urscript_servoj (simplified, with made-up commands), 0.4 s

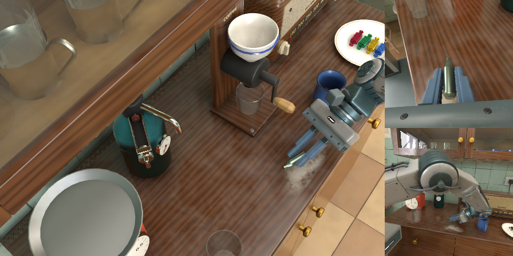R joints -14 64 29 72 17 84 48, 432 378 934, -78 26 -57, 31 95 0, 17. Torso joints 562. Camera -23 233 1742, 39 39 -84, 63 -78 -7
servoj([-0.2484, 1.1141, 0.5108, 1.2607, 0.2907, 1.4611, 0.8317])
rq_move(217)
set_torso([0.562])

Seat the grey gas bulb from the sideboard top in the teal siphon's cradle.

servoj([-0.1724, 0.7810, 0.5237, 1.5318, 0.4254, 1.3448, 0.9852])
rq_move(255)
